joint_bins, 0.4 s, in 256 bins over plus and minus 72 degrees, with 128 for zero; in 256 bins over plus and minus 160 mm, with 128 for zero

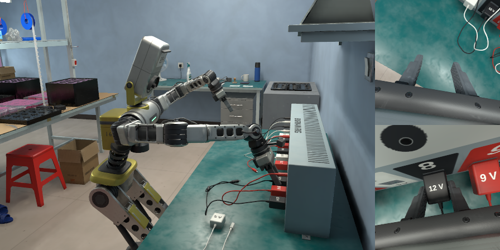R joints 102 35 -108 69 82 -61 46, 659 -255 69, 50 -7 -87, -14 -99 0, 39. L joints 116 75 -88 116 82 -91 51, 450 352 206, 54 11 -84, 20 -98 0, 54. Torso joints 276. Base. Camera 528 -1415 605, -17 95 -27, 99 17 -3

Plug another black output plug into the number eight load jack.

128 128 128 128 128 128 129 125 128 128 128 128 128 128 128 125 128 128 128 128
